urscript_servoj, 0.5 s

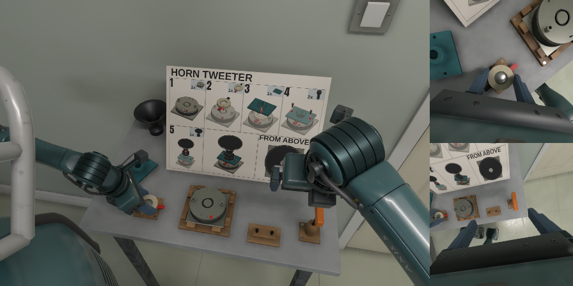R joints 103 77 -79 127 -86 90 37, 398 -289 257, 36 9 -93, 26 -97 0, 110. L joints 67 44 -90 131 -130 75 52, 360 83 31, 29 -22 -93, -61 -79 0, 52. Torso joints 355. Base. Camera 72 -273 709, 60 30 -74, 40 -91 -5
servoj([1.8048, 1.3353, -1.3728, 2.2190, -1.5005, 1.5680, 0.6374]) # right
rq_move(0) # right
servoj([1.1727, 0.7633, -1.5761, 2.2901, -2.2700, 1.3138, 0.9128]) # left
rq_move(134) # left
set_torso([0.355])
set_base([0.000, 0.000, 0.0000])

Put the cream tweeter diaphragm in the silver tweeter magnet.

servoj([1.8072, 1.3374, -1.3690, 2.2174, -1.5008, 1.5814, 0.6447]) # right
servoj([1.2015, 0.7566, -1.5548, 2.2991, -2.2210, 1.3422, 0.9036]) # left
rq_move(157) # left
